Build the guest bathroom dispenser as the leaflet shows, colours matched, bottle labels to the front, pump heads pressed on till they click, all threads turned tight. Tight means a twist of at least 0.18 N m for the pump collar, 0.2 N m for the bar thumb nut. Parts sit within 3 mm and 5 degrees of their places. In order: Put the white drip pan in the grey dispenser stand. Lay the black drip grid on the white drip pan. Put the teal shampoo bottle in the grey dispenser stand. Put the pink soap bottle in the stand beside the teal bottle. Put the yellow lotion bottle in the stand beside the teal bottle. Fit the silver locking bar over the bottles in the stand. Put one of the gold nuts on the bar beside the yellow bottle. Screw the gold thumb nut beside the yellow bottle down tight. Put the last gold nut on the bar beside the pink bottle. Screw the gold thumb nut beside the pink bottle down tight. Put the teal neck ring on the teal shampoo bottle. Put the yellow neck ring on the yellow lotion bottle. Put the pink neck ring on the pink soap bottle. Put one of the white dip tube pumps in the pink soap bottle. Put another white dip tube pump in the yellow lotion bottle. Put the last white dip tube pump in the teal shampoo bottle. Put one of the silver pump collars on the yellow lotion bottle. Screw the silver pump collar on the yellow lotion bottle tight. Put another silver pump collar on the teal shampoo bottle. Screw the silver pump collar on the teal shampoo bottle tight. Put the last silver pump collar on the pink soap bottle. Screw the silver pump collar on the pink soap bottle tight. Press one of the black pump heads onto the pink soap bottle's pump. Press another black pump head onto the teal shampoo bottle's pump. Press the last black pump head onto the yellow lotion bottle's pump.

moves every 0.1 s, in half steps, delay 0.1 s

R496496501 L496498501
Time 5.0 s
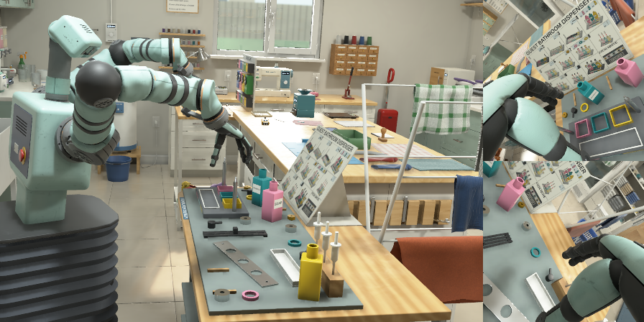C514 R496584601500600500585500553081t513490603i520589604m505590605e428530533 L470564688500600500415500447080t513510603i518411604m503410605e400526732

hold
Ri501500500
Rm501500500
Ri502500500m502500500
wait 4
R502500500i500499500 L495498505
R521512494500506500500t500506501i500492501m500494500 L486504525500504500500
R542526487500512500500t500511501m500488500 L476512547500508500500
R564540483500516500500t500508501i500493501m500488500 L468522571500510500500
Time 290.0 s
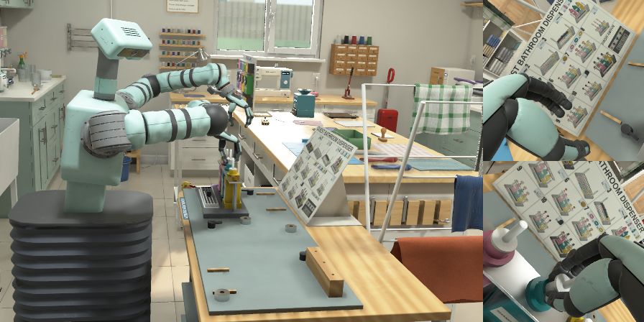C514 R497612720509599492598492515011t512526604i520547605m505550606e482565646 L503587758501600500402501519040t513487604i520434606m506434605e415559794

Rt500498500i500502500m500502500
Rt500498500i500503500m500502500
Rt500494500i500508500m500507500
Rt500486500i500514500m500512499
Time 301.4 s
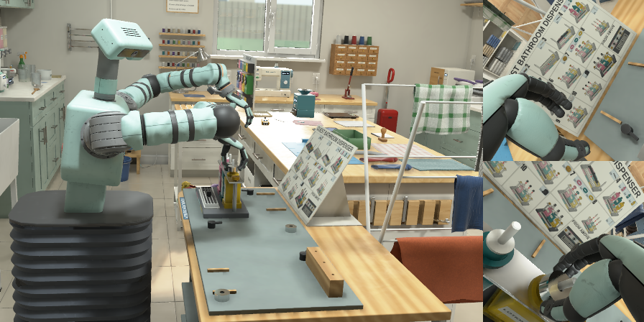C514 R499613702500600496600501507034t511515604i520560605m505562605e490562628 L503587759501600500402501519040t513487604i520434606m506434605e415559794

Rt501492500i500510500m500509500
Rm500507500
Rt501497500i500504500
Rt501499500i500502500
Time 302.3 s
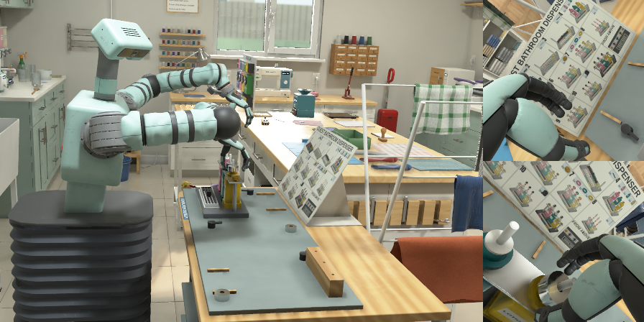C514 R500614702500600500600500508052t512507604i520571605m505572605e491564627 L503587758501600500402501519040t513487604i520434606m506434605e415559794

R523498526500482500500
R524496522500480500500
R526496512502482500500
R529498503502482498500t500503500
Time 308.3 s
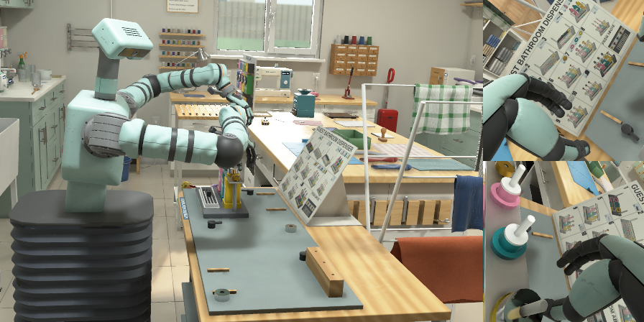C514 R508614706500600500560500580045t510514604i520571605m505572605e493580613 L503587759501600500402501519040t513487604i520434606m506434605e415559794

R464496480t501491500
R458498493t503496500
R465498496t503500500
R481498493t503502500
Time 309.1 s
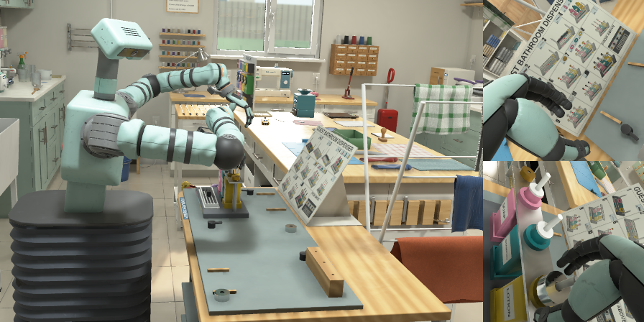C514 R499614701500600500559500581053t513506604i520571605m505572605e493579609 L503587758501600500402501519040t513487604i520434606m506434605e415559794

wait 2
Rt500504501i500497501m500497500
R499494496t500506501i500494501m500495500
Rt500506500i500495500m500495500
R497498496i500496500m500495500
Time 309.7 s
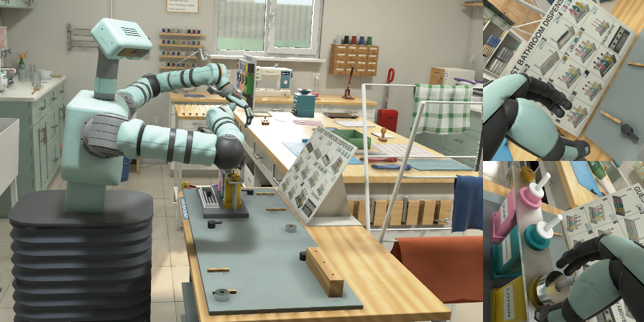C514 R499614701500600500559500581048t513509605i520569606m505569606e493579609 L503587759501600500402501519040t513487604i520434606m506434605e415559794

Rt500504500i500494500m500495500
R498498498t500504500m500495500
Rt500504500i500494500m500495500
Rt500504500i500493500m500494500
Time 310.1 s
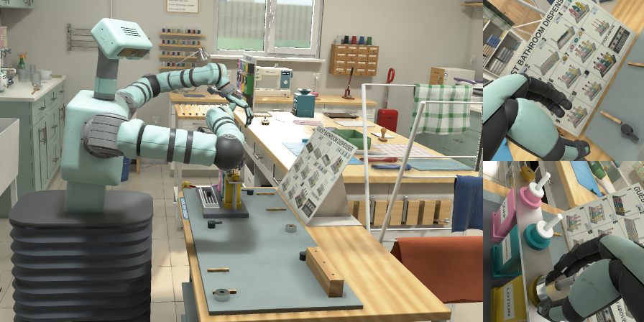C514 R499614701500600500559500581036t513514605i520562606m505563606e493579609 L503587758501600500402501519040t513487604i520434606m506434605e415559794

Rt500504500i500493500m500494500
R498496498500504500500t500499500i500499500m500497500
R497496496500530500500t500507499i499496499m500498499
R499498496500550500500t501514498i499493498m500496498
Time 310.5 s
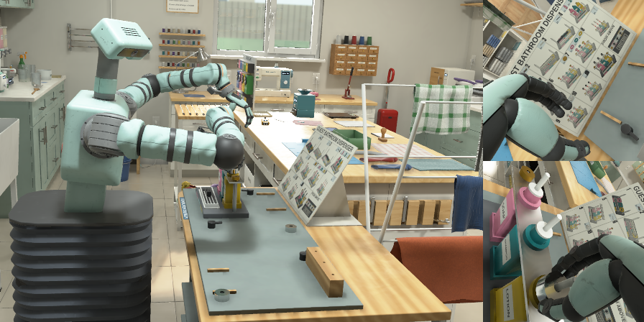C514 R499614702500600500560500580031t513515605i521558606m505559606e493579609 L503587759501600500402501519040t513487604i520434606m506434605e415559794

R500498498500536500500t502519496i499490497m500493497
R498496498500514498500t503517496m500492497
Rm499491497
R499496496500500500500t504518496i498491498m499490497
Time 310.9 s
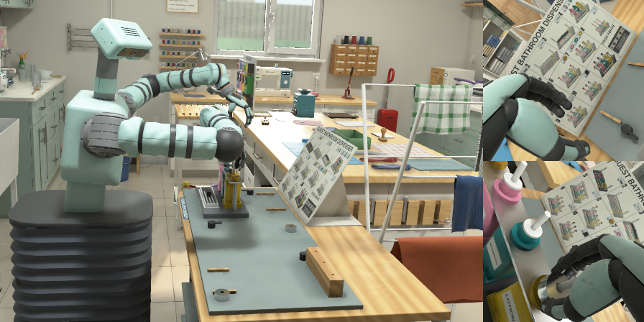C514 R499614702500600500578500562028t511517604i521557605m506559605e493575613 L503587759501600500402501519040t513487604i520434606m506434605e415559794

R499496496500504500500
R499496496500522500500t505518496
R500496498500540500500
R500496498500548500500
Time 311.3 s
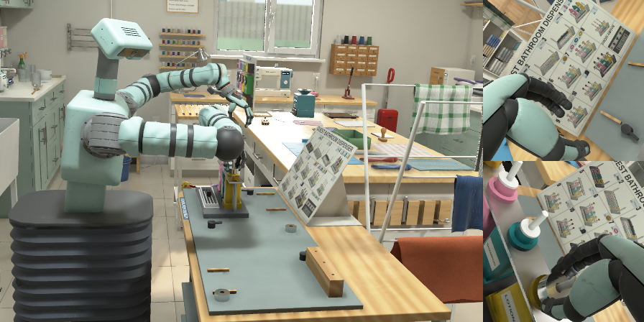C514 R499614702500600500582500557028t511517604i521557606m505559606e493574614 L503587759501600500402501519040t513487604i520434606m506434605e415559794

R499496496500548500500
R499496496500530498500
Rt509518496m499489496
hold
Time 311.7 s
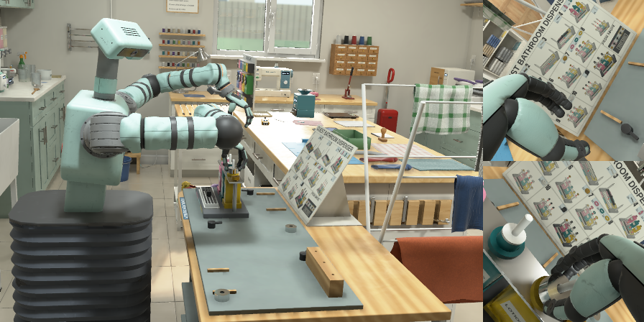C514 R499614702500600500596500530027t508518604i521555606m506559606e492568621 L503587759501600500402501519040t513487604i520434606m506434605e415559794

Rt511518496
R499496494500504500500
R499496494500520500500t512518496
R499496496500532500500
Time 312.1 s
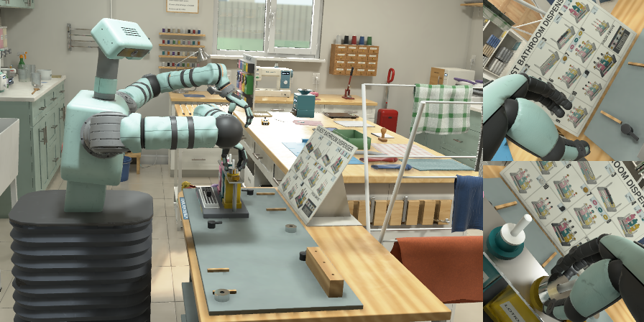C514 R499614702501600500596499529027t509517604i521555606m506559606e492568621 L503587759501600500402501519040t513487604i520434606m506434605e415559794

R499496496500524500500e496492521
hold
hold
hold
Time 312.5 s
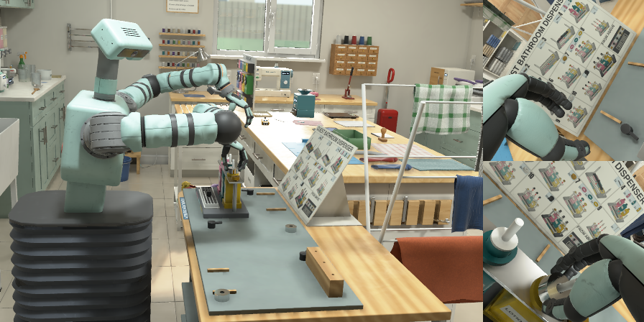C514 R499614702500600500599500514027t510517604i521555606m505559606e491566625 L503587759501600500402501519040t513487604i520434606m506434605e415559794

R499496496500520500500
R499496496500534500500
R500496498500524500500
R499496494500510500500
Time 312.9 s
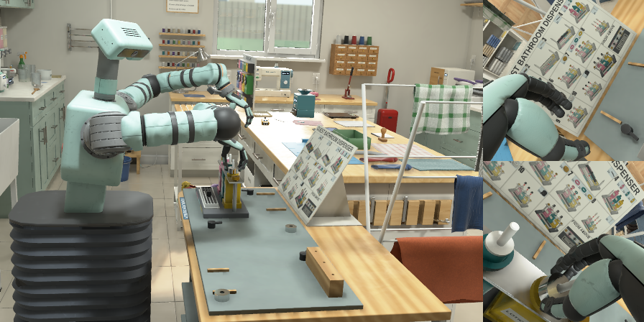C514 R499614702500600500600500502026t514518605i521555605m505559606e490563628 L503587759501600500402501519040t513487604i520434606m506434605e415559794

hold
hold
R499496494500518500500
R499496496500532500500
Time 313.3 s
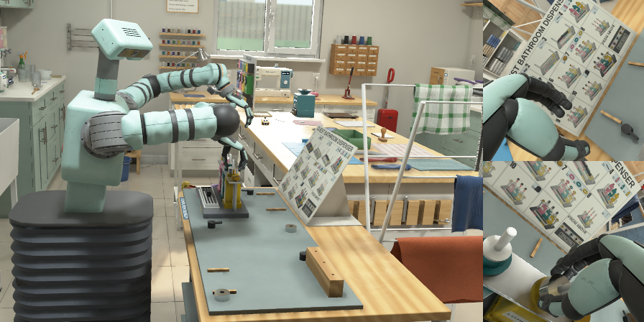C514 R499614702500600500600500498026t516518605i521554605m505559605e490562629 L503587759501600500402501519040t513487604i520434606m506434605e415559794

R499496494500524500500
Rt498513496m499489496
R496496490
hold
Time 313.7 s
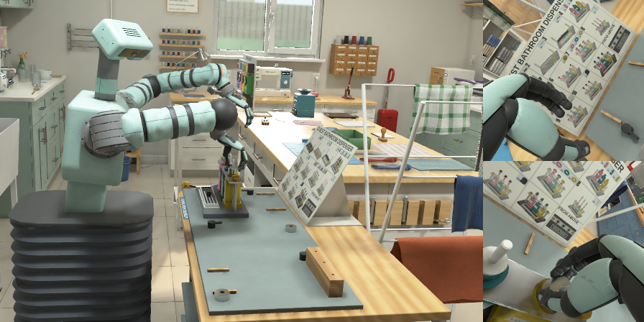C514 R500614703500600500598500483021t519522604i520552605m505559605e488558633 L503587759501600499402501519040t513487604i520434606m506434605e415559794

Rt498509498i499497499m500491497
R496496490500502500500t499503499i500499499m500497499
Rt500499500i500501500m500501500
Rt500499500i500502500m500501500
Rt500499500i499502500m500502500
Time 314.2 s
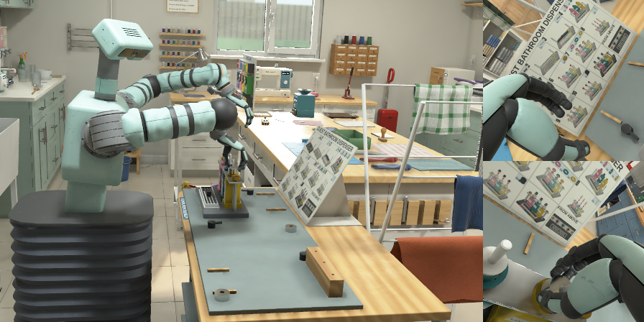C514 R500614703500600500598500482023t519521604i521553605m505560605e488558633 L503587759501600500402501519040t513487604i520434606m506434605e415559794

Rt499498500i499501500m500502500
Rt497495500i499506500m500505500
Rt493488500i500516500m500510500
Rt491485500i499519500m500510500
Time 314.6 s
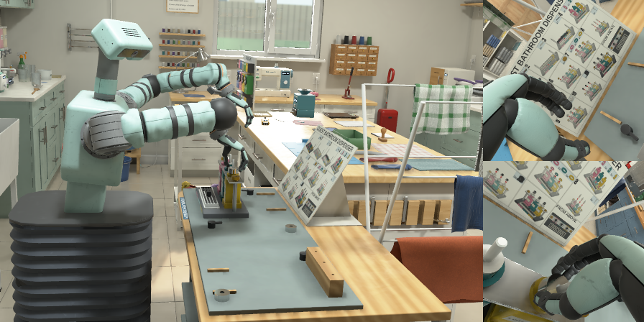C514 R500614702500600500598500481030t521517604i520557605m505563606e488558633 L503587758501600500402501519040t513487604i520434606m506434605e415559794

Rt494490500i500511500m500506500
Rt497497500i500503500
hold
R498496498500496500500t500502500
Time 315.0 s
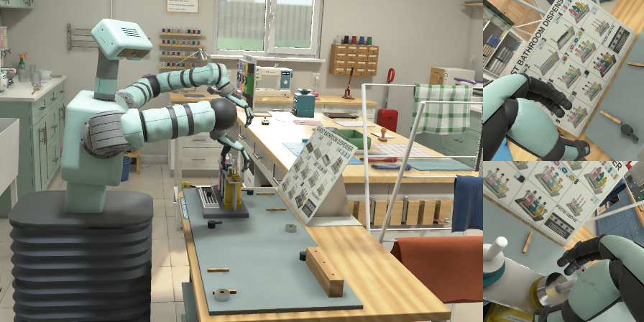C514 R500614702500600500598500482055t513505604i520573605m505571606e488558633 L503587758501600500402501519040t513487604i520434606m506434605e415559794

R497496496500484500500
R497498494500470500500
R495500493500464500500
R495498493502464500500e513538467
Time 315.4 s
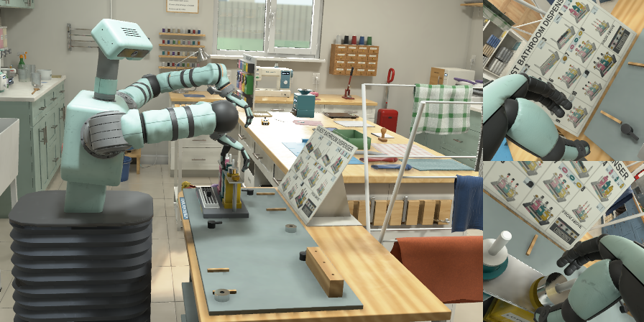C514 R499614702500600500600500497052t513507604i520572605m505571606e490562628 L503587759501600500402501519040t513487604i520434606m506434605e415559794

R497498496502464500500e511540468
R498498498500464500500
R498498498500464500500
R498496498500464500500
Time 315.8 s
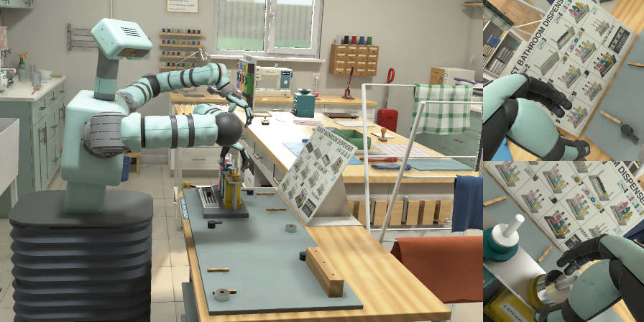C514 R499614701500600500598500522052t513507604i520572605m505571606e492568622 L503587758501600500402501519040t513487604i520434606m506434605e415559794

R497496496500464500500
R497498496500464500500
R498498498502464500500
R498498498502464500500
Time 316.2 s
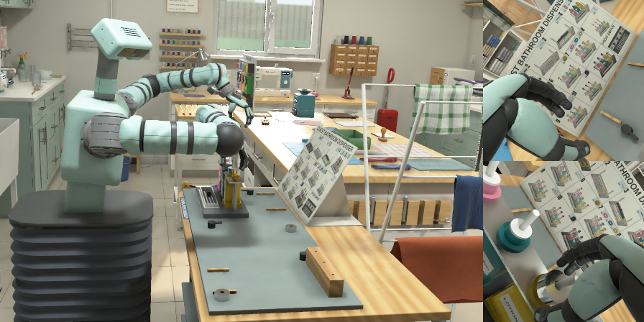C514 R499614701500600500588500548052t513507604i520572605m505571606e493573616 L503587758501600500402501519040t513487604i520434606m506434605e415559794

R498498498500464500500
R500496498500466500500
R497496496500466500500
R498498498500466500500
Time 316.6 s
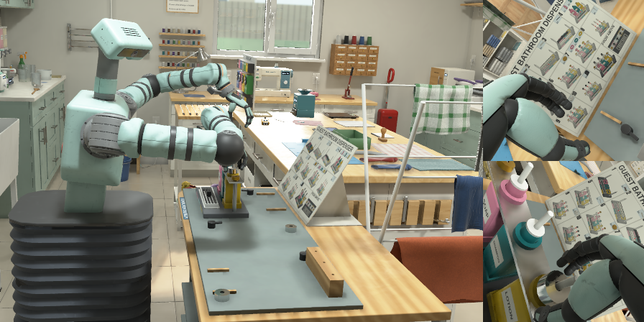C514 R499614701501600500571499570052t513507604i520572605m505571606e493578611 L503587758501600500402501519040t513487604i520434606m506434605e415559794

R498498498500478500500
hold
hold
hold
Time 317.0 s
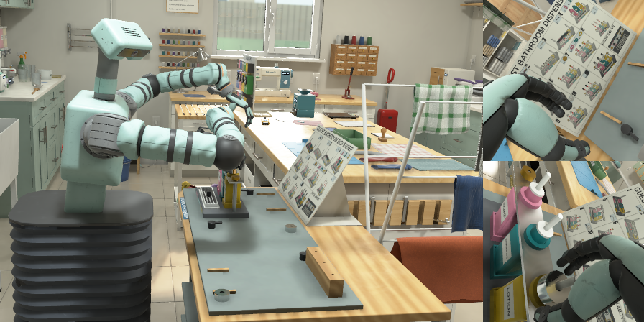C514 R499614701501600500559500581052t513507604i520572605m505571606e493580609 L503587759501600500402501519040t513487604i520434606m506434605e415559794

hold
R499496496t500503500i500498500m500497500
R499494494t500506500i500495500m500495500
R497496496m500495500
Rt500505500i500495500m500494500
R498498498500500502500t500504500i500495500m500494500
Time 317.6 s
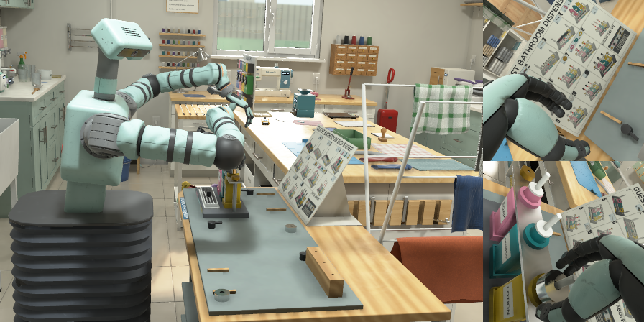C514 R499614701501600500559500581043t513512604i520568605m505567606e493580608 L503587758501600500402501519040t513487604i520434606m506434605e415559794

Rt500504500i500495500m500494500
Rt500504500i500494500m500494500
Rt500504500i500494500m500494500
Rt500501500i500494500m500499499
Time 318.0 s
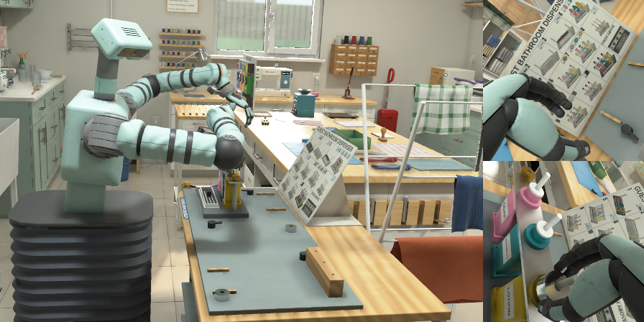C514 R499614701500600500559500581034t513515604i520563606m505561606e493580608 L503587759501600500402501519040t513487604i520434606m506434605e415559794

R497498496500504500500t500499500i500494500m500500499e499508504
R497498496500528500500t500502500i499498500m500497499
R497498496500546498500t500509499i499496499m500493499
R499496496500534498500t501514498i499493498m500491498
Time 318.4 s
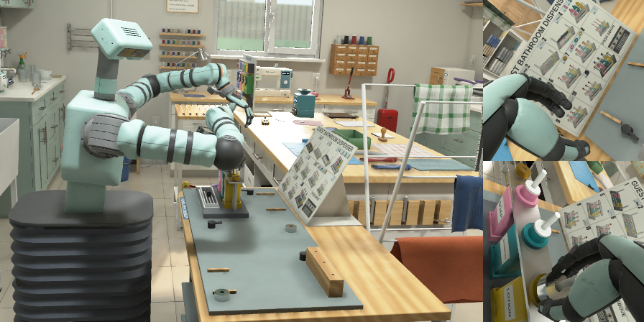C514 R499614701499600500566500575032t513515604i521558606m505561605e493580610 L503587759501600500402501519040t513487604i520434606m506434605e415559794

Rt502517496i499491497m500490496
hold
Ri498493498m499490497
R499496496500506500500
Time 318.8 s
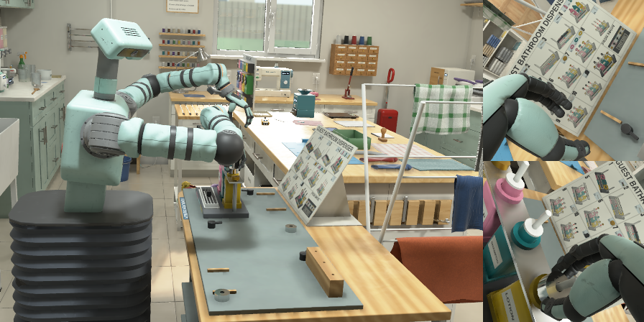C514 R499614701500600500576500564028t511517604i521557605m506559605e493577612 L503587759501600500402501519040t513487604i520434606m506434605e415559794

R499496496500528500500
R499496496500548500500
R499496496500536498500t506515497i498492498
hold
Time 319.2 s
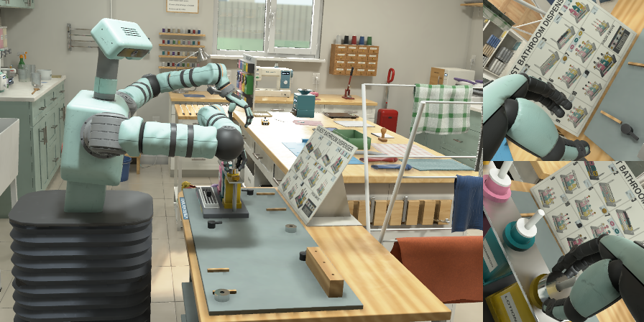C514 R499614701499600500587500549028t509518604i521558605m505559606e493574616 L503587759501600500402501519040t513487604i520434606m506434605e415559794

hold
hold
R499496496500518500500t507516496
R499496496500534500500
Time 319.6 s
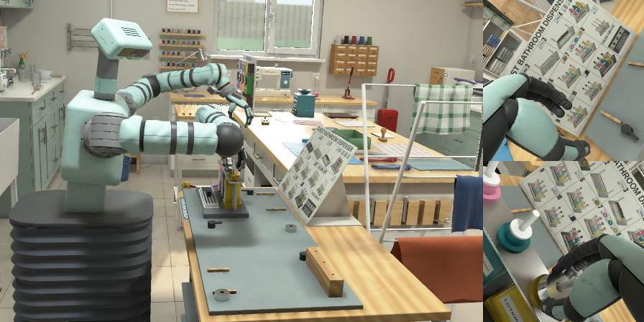C514 R499614701500600500590500544028t510518604i521557605m505559606e493573617 L503587759501600500402501519040t513487604i520434606m506434605e415559794

R497496496500524500500
R499496496500510500500
Rt508515497m499489496
hold
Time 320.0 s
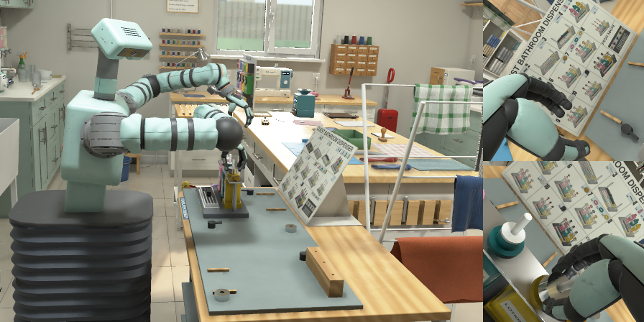C514 R499614702500600500596500529028t510518604i521557605m506560606e492570620 L503587759501600500402501519040t513487604i520434606m506434605e415559794

R497496494500504500500
R497496496500520500500
R500496498500532500500
R498496498500524498500
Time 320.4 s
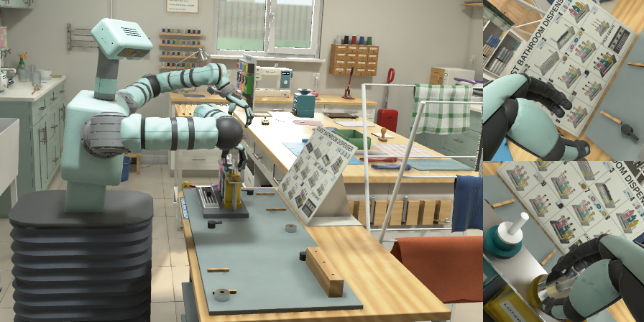C514 R499614701500600500597500523028t511518604i521557605m505559606e492568622 L503587758501600500402501519040t513487604i520434606m506434605e415559794

R497496496t509516496
R499496496500504500500
hold
R497496496500504500500t511516496
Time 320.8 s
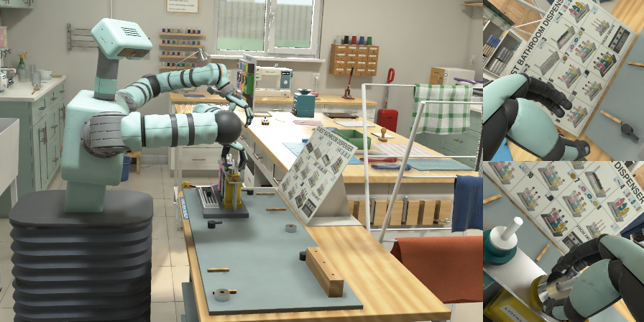C514 R499614701500600500599500513028t510517604i521557605m505559605e491566624 L503587759501600500402501519040t513487604i520434606m506434605e415559794

R497496496500518500500
R499496496500532500500
R499496496500526500500
hold
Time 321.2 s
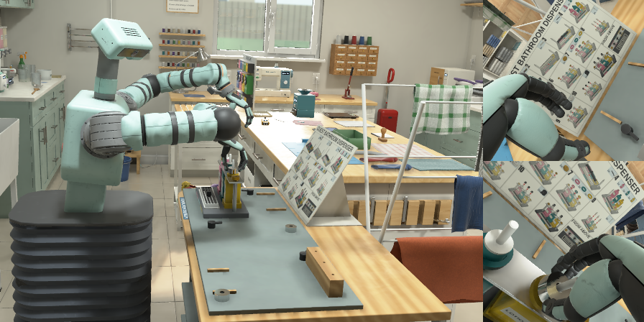C514 R499614702500600500600500499027t515518604i521556605m505559605e490562628 L503587759501600500402501519040t513487604i520434606m506434605e415559794

hold
Rt503515497
R497496494500504500500
R497496494500520500500
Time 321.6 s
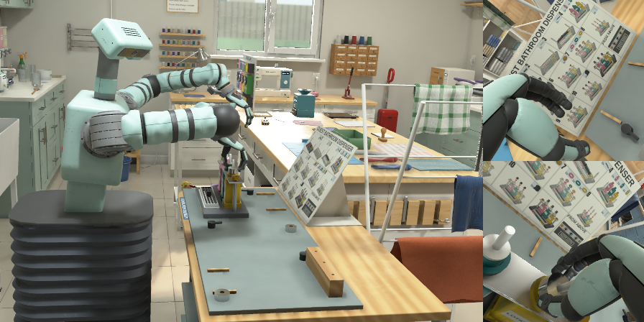C514 R499614702500600500600500497027t517518604i521556605m505559605e490562629 L503587759501600500402501519040t513487604i520434606m506434605e415559794

R497496496500534500500e487484533
R497496496500526500500
hold
hold
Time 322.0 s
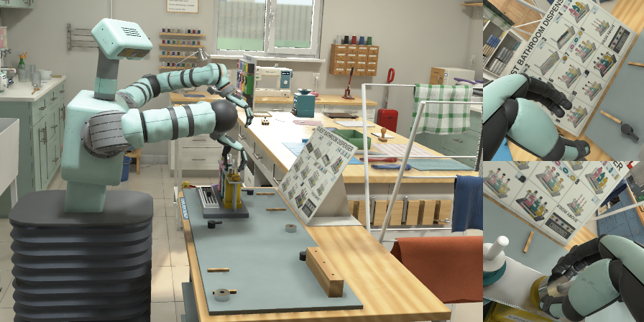C514 R500614702500600500598500481028t514518604i520556605m505559606e488559632 L503587759501600500402501519040t513487604i520434606m506434605e415559794

R499498494500528500500
R499498494500550500500e470450550
R497496496500538498500t505517496i498495499
Rt502515496
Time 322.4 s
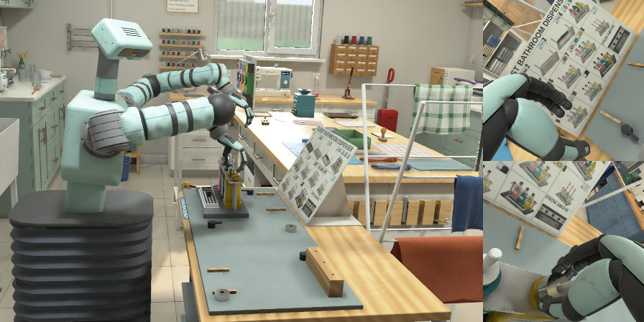C514 R500614702500600500593500463027t516518605i520556605m505559605e485554637 L503587758501600500402501519040t513487604i520434606m506434605e415559794

hold
Rt500514497m500489496
Rt500511498i499497499m500492497
Rt500504499i500499499m500497499
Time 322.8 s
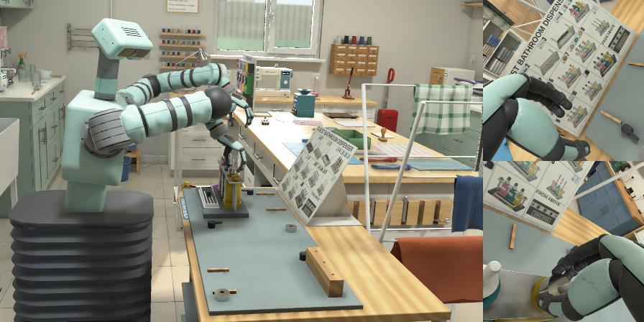C514 R500614702501600500590500457026t516519604i520555605m505559605e484552639 L503587759501600500402501519040t513487604i520434606m506434605e415559794

Rt501500500i500501500m500501500
Rt500499500i500501500m500501500
Rt500498500i500502500m500502500
Rt500498500i499502500m500502500
Rt499495500i499507500m500506500
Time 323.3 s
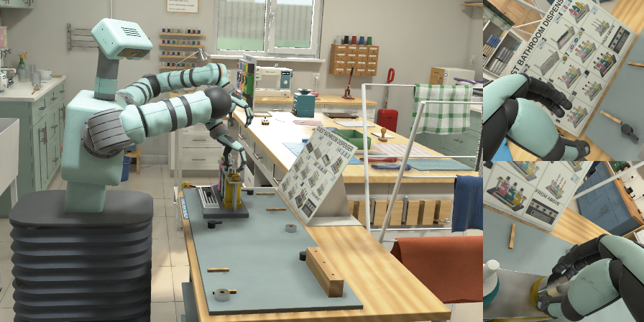C514 R500614701501600500590499457031t516516605i520558605m505561606e484551639 L503587758501600500402501519040t513487604i520434606m506434605e415559794

Rt498489500i499515500m500510500
Rt497491500i500513500
Rt497495500i500507500
hold
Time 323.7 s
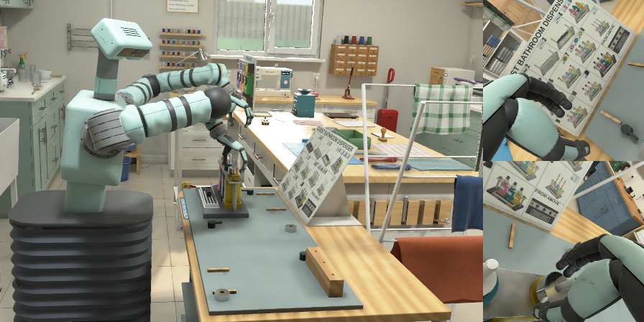C514 R500614701500600500590500457050t515508605i520570605m505570606e484552639 L503587758501600500402501519040t513487604i520434606m506434605e415559794

hold
R498496498500498500500
R497498496500488500500
R497498496500476500500
R497498496500470500500
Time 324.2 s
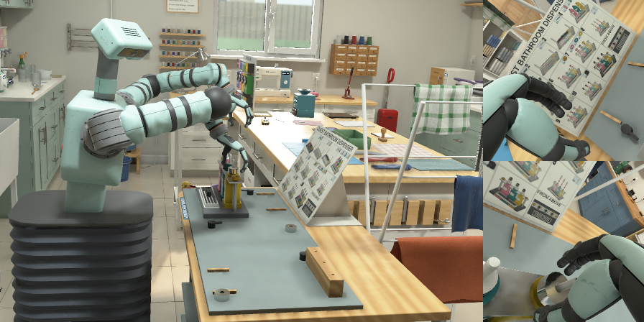C514 R500614701500600500593500463052t513507605i520572605m505571606e485553637 L503587759501600500402501519040t513487604i520434606m506434605e415559794

R497498494500470502500
R495498495500472502500
R495496497500472500500
R498498498500470500500
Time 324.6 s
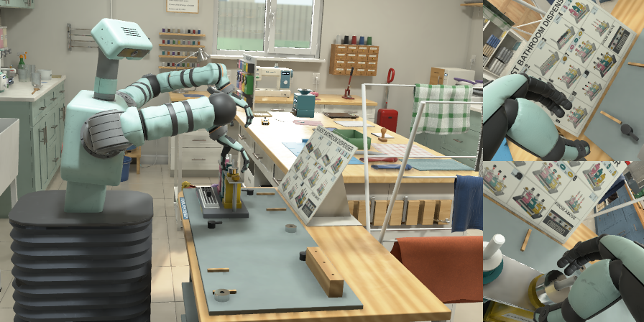C514 R499614701500600500598500482052t513507605i520572605m505571606e487555632 L503587758501600500402501519040t513487604i520434606m506434605e415559794

R498498498502470500500
R498498498502470500500e512534476
R499498496500470500500
R497498496500470500500
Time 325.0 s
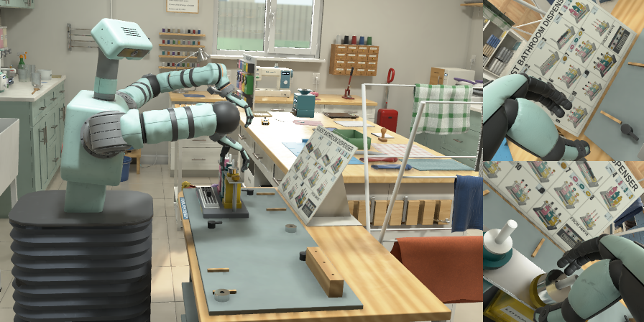C514 R499614701500600500600500505052t513507605i520572605m505571606e490561627 L503587759501600500402501519040t513487604i520434606m506434605e415559794

R498496498500470500500
R498496498500470500500
R498498498502472500500
R498498498502472500500
